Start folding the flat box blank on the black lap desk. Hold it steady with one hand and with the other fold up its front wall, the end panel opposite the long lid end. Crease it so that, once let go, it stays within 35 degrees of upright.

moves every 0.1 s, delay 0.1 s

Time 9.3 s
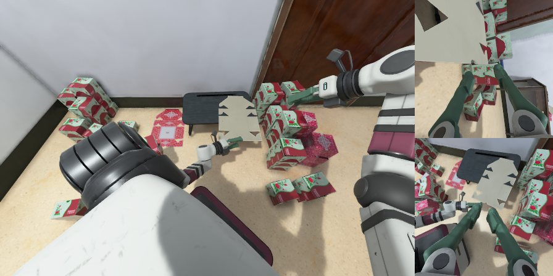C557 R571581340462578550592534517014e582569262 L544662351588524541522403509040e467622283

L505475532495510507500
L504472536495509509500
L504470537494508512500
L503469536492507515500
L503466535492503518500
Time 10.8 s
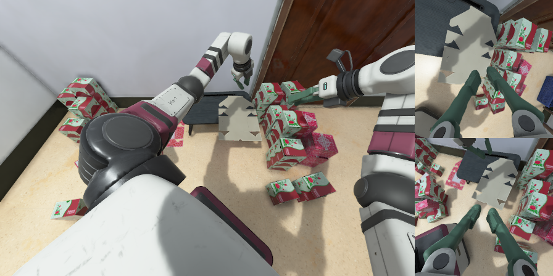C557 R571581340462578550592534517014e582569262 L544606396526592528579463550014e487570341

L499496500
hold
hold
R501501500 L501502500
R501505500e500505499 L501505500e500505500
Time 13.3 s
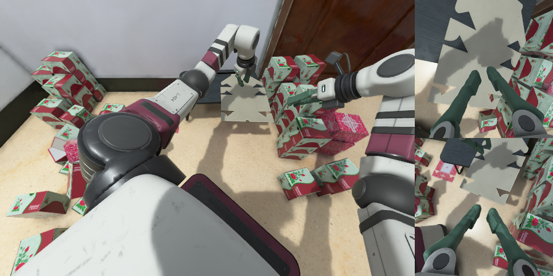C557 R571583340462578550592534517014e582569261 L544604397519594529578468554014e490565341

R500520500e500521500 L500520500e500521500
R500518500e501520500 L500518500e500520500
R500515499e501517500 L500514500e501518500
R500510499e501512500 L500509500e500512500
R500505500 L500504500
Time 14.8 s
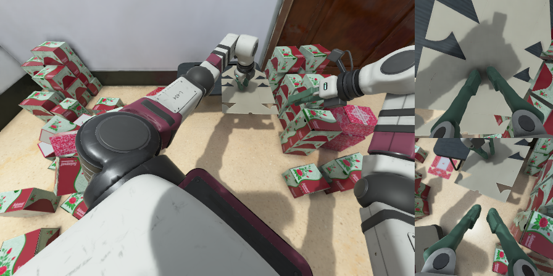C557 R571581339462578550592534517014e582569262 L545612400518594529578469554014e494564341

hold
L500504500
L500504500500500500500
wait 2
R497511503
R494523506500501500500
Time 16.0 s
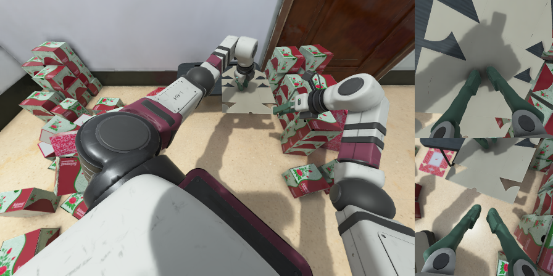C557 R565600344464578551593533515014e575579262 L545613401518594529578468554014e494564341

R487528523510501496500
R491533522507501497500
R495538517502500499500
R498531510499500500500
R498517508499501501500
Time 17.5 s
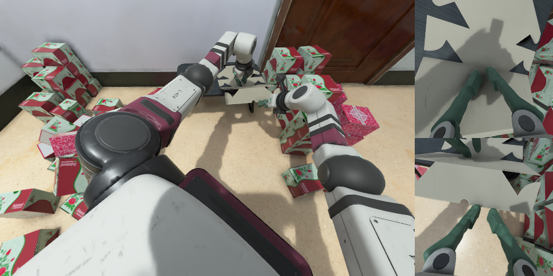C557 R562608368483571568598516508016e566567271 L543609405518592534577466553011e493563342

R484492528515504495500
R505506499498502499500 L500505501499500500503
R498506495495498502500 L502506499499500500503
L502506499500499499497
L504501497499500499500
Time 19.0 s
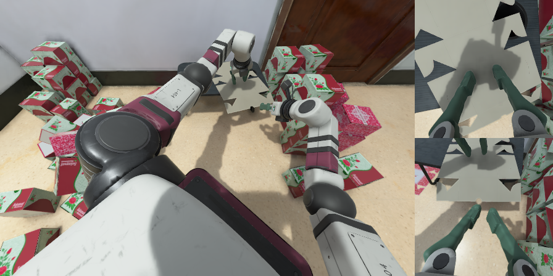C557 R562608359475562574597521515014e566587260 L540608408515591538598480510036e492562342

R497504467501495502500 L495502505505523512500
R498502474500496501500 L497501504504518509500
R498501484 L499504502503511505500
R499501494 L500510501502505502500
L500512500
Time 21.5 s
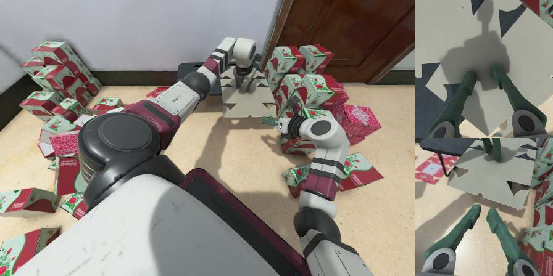C557 R560610344468560573595523523014e564600250 L545613399522593529580500440036e492568341

R498527511503496500500
R498536517503500497500
R500539522501507493500
R501532525500511491500
R501522527501511491500
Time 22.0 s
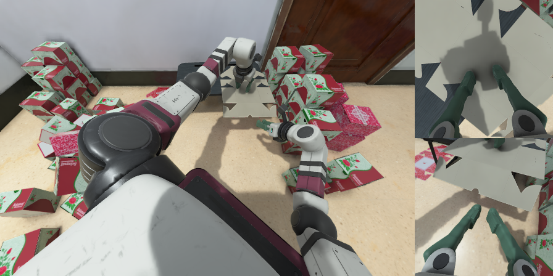C557 R560624351471559575596518523014e561600252 L545613399522593529580500440036e491568341

R501516525501509493500
R500512520500506496500
R501501512500503498500
R501489506
R500481500
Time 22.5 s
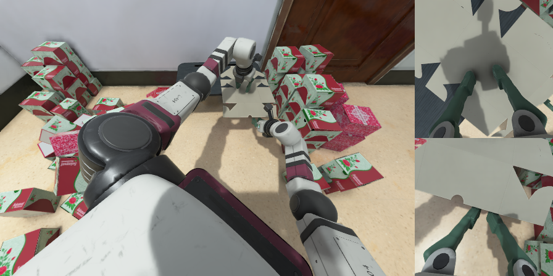C557 R560632362487561578599508510014e560591260 L545613399522593529580500440036e492568341

R500478496500499500500
R500476497
R499475500500500500500
R499475505500502499500
R499475510500503499500
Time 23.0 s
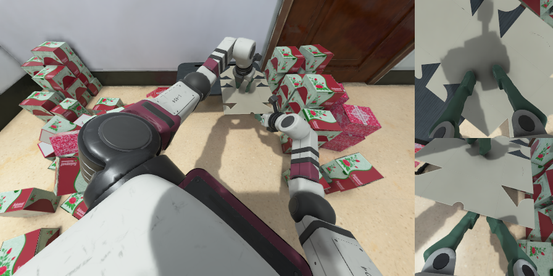C557 R560621361487561578599508511014e560593259 L545613399522593529581500441036e491568341

R500477513500503498500
R500480514500503497500
R500484514500503498500
R500487515500503498500
R500489517500503497500
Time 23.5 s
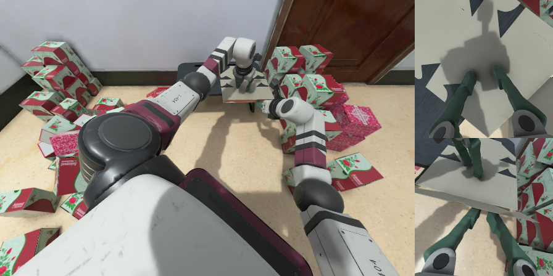C557 R560609368493561579600504505014e561584265 L545613399522593529580500441036e491568341

R499492519501503498500
R497495520507499500500
R498498518512497502500
R501501510509498502500
R501500503
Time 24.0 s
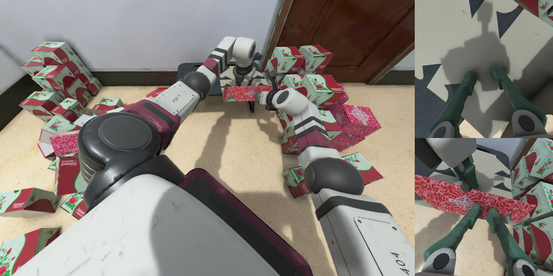C557 R560605376496556582600502504014e561569271 L545612400522593529580499441035e491568341

R500498495502498501500
R501497487501497501500
R502498482500497501500
R502495480500498501500
R505490473
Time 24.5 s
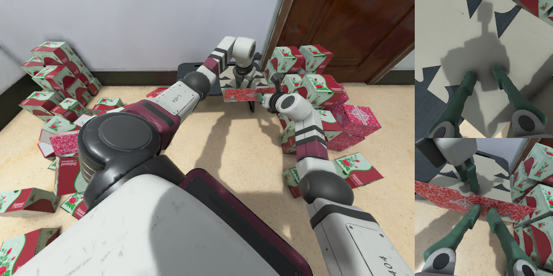C557 R561604373491551585600504508014e562581266 L546612400522593529581499441036e491568341

R509485467500501500500 L499507498
R508490475500502499500
R504497489
hold
hold
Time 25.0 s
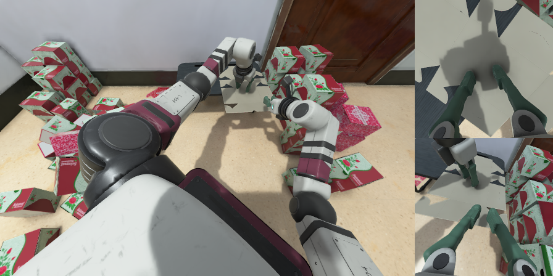C557 R563599361492551586600504507014e560593258 L545613399522593529580500441036e492568341

hold
hold
hold
R500502500
hold
R500501500
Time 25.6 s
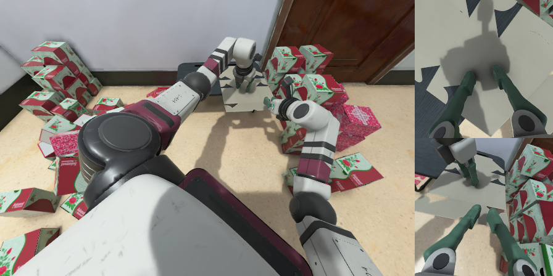C557 R563599361492551585600504507014e560593258 L545613399522593529580500441036e492568341

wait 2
R501505493496499499500 L500505499
R502509486491498499500 L500506499
R502510484490498499500 L500507499
R502512484490498499500 L500509499
R499521483494498500500
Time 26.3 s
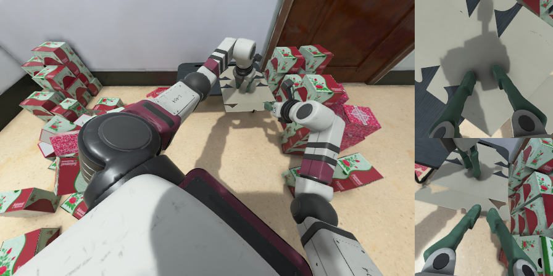C557 R564602356491559580600503509014e561594258 L546613399522593529580500441036e492568341

R496531486497498502500
R495534499499498502500 L499509499
R496531513
R496524521
R496515524500501499500
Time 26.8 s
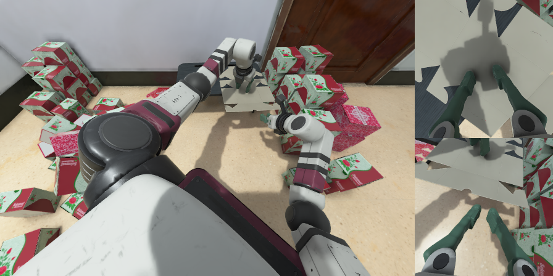C557 R562616354488564576599505512014e559598255 L546613399522593529580500441036e492568341

R498500519500502498500
R499487512500502498500 L500509499
R500481507
R500481506500501499500
R500483506
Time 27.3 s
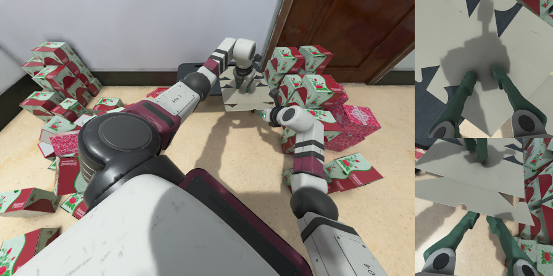C557 R561615362491564576599503510014e560590261 L546613399522593529580500441036e492568341

R499485506500501500500
R500487508500501500500
R500489509500501499500
R500494506
hold
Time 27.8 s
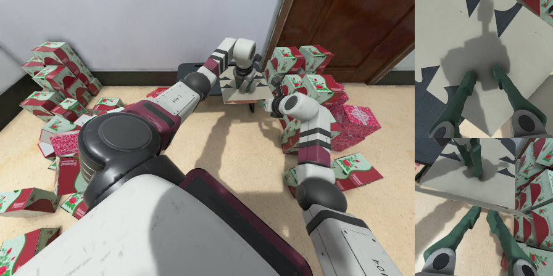C557 R561607365493564577600502508014e561584265 L546613399522593529580500441036e492568341

R500501500
hold
R500500501
R499497507502501500500
R499494514503502500500
R498494517502502499500
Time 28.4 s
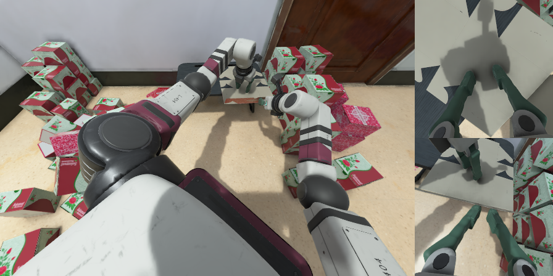C557 R561605367494563577600501507014e561582266 L546613399522593529580500441036e492568341

R498495518501501499500
R498498517502500499500
R500501516505500499500
R506505513509502496500
R512507510512504494500
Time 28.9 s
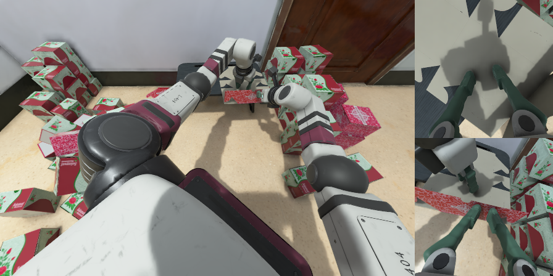C557 R560603377496559581600499505014e561567272 L546613400522593529581500441036e492568341

R509507505508504496500
R503505502
R501503501
R500502499
R500500494500498501500
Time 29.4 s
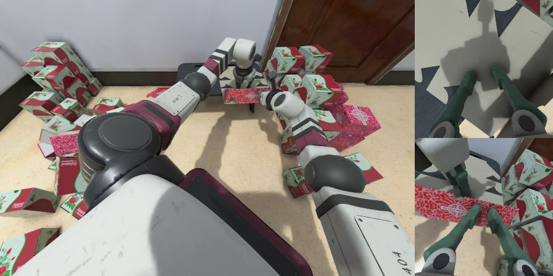C557 R563604379503549587600493501014e560569272 L546613400522593529581500441036e492568341

R501499488500497501500
R501498484499497501500
R503497479499497502500
R507494471
R508494472499500500500
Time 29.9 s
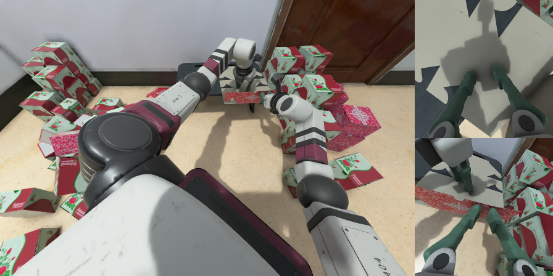C557 R564602372498549587600495505014e561584265 L546613400522593529581500441036e492568341

R505498485
hold
hold
R500502500
R500502496498500502500
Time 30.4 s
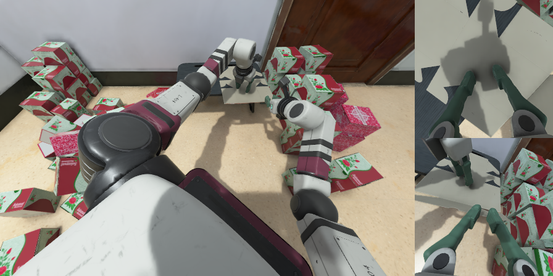C557 R566600365498550587600494505014e560592260 L546613400522593529581500441036e492568341

R498503487496500504500
R497506481493499505500
R495512480491497504500
R495513484492497502500 L499509499
R497508491
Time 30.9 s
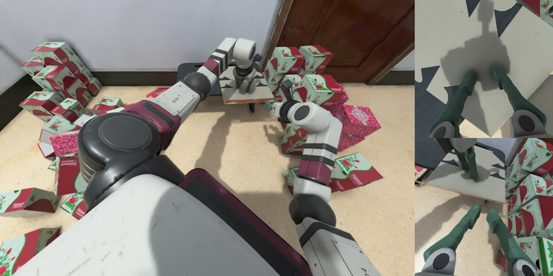C557 R565602357493557582600501507014e560595257 L546613400522593529581500441036e492568341

hold
hold
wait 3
R500502501
R500502502
R500502501
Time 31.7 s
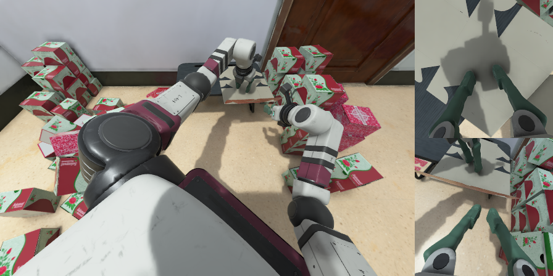C557 R564604355492560580600502508014e560596257 L546613400522593529581500441036e492568341

hold
hold
R496505513
R492509525
R493510526500501500500
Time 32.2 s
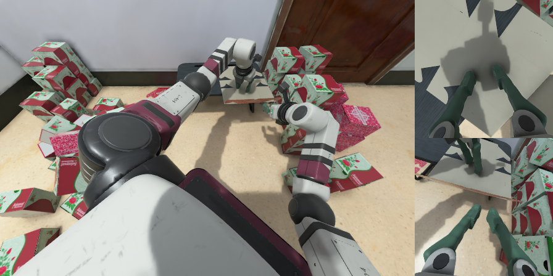C557 R563605359492560580600502508014e560594258 L546613400522593529581500441036e492568341

R496508521500502499500
R498502515
R499496510500501499500
R500496507
R499497506
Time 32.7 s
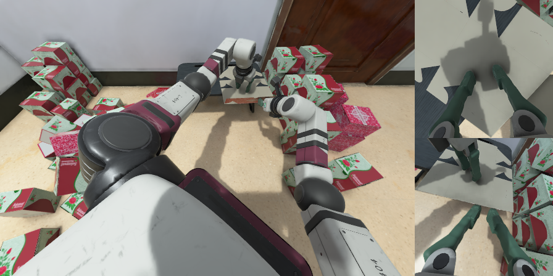C557 R561606368495560580600500506014e561585264 L546613400522593529581500441036e492568341

R500498507
R500499507
R500500507
R499500507
R500500507
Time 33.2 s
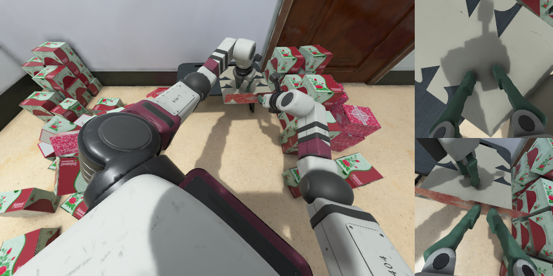C557 R561605372495560580600500506014e562579267 L546613400522593529580500441036e492568341

R500500506
hold
hold
hold
R500501504501501500500
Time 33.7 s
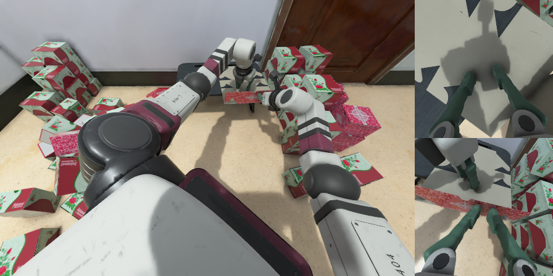C557 R561604373495560580600500506014e562574269 L546613400522593529580500441036e492568341

R499500507
R499500509501500500500
R500500508
R499501507503500499500
R500501507506501499500
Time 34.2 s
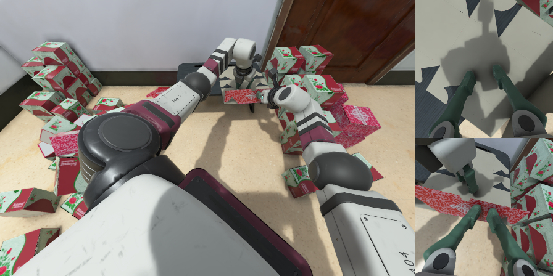C557 R561604377495558581600500506014e561566272 L546613400522593529580500441036e492568341

R503502507507504500500
R507502505506506500500
R506503503
R503503501501502500500
hold
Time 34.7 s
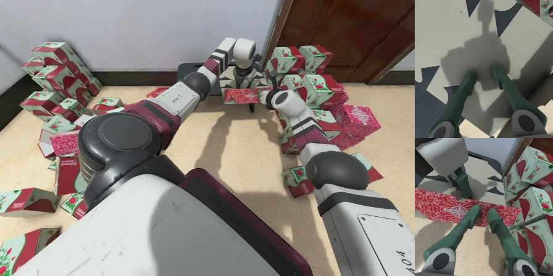C557 R563604379501550587600499500014e560566273 L546613400522593529580500441036e492568341

hold
R499502495498496501500
R498502489496493501500
R499503486495495501500
R499505485494498500500
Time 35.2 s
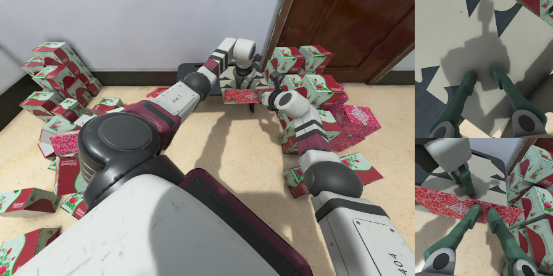C557 R562604376496552585600500505014e562573270 L546613400522593529580500441036e492568341

R501506484494500500500
R501506484495500500500
R501506483496500500500
R501506482497499500500
R501506482498498501500
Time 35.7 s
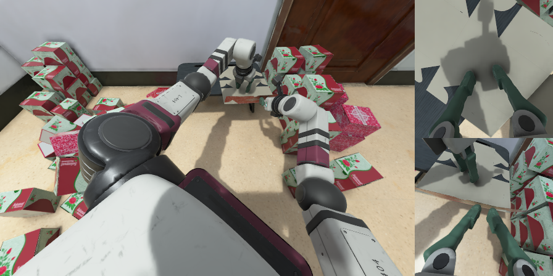C557 R563606367495559581600500506014e561584264 L546613400522593529580500441036e492568341

R502505483
R501503490
hold
hold
hold
R505496497 L500506499
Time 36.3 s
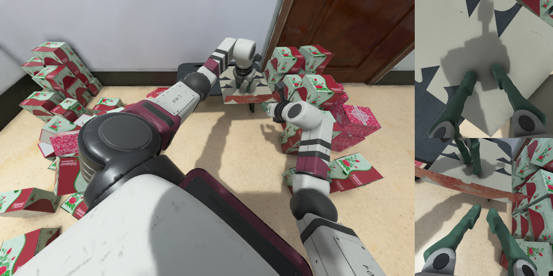C557 R563607361493560580600501508014e560591260 L546613400522593529580500441036e492568341

R510489493500500501540 L500504499
R513483489500500501540 L496504502499499500500
R515478486500500501540 L489504505
R515476483500500500540 L480504509499498500500
R513477483500500500540 L474504512
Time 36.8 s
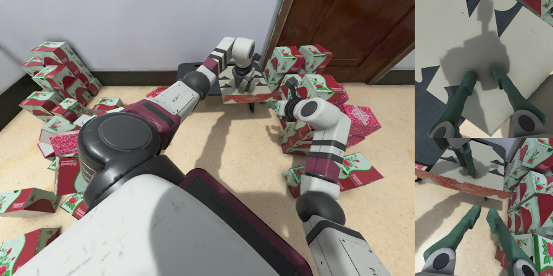C557 R568599357493559580600502507014e564592258 L544613400522593529581499441036e491568341

R510482485499500500540 L472504513500498500500
R507487488499500499540 L471505513500497501500
R503494493500499499540 L471505512499497501500
R501499498500500500540 L471505512499497500500
R500501501499500500540 L471505513
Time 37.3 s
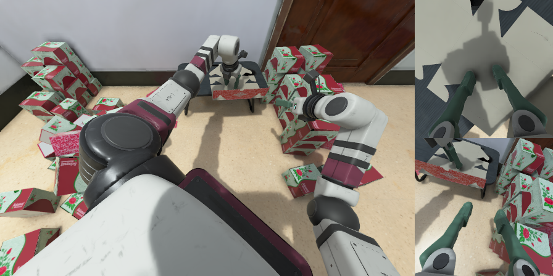C557 R573590349493559580600501508050e569592256 L530613407520593530583500444036e482568344

R500501501499500500540 L470505513500498500500
L471505513499497500500
L472505512499497501500
L476505510
L481505507500498500500
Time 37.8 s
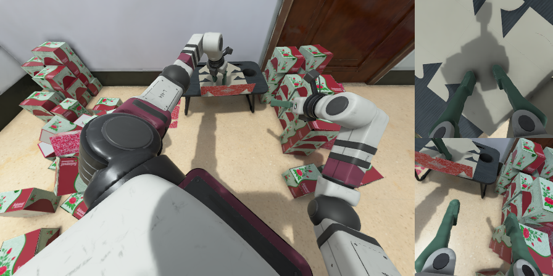C557 R573590349493560580600501508095e569591256 L515613414519593530585500447036e475565345

L489505504
hold
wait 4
R500500500
hold
R500500500
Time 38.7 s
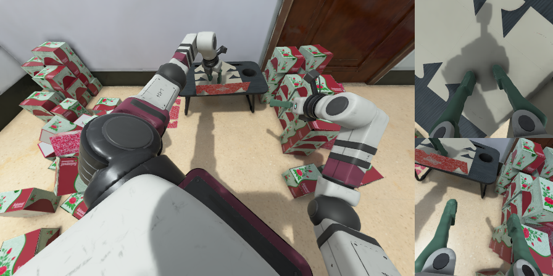C557 R573590349493560580600501508099e570591256 L511613416519593531586500449036e473564346

hold
hold
L499494498
L499481496499500500540
L499465494499500500540
L497456490500500500540
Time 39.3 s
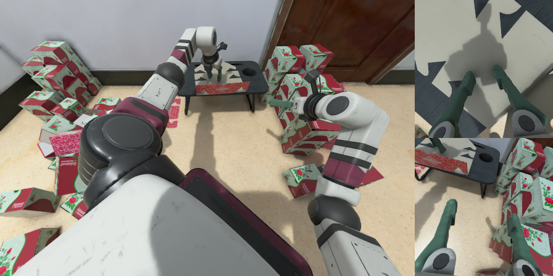C557 R573590349493560580600501508099e570591256 L510607415519593530586499449036e472564346

L494454486500500500540
L493457481499500500540
L493460475499500500540
L492465470500500500540
L493474472499500500540
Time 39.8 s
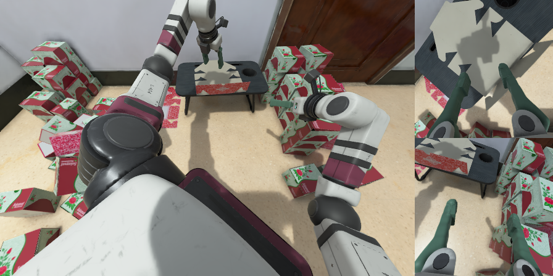C557 R573590349493560580600501508099e570591256 L507586406519593531586500449058e464560347

L495483477499500500533
L498492487
hold
L500500499
hold
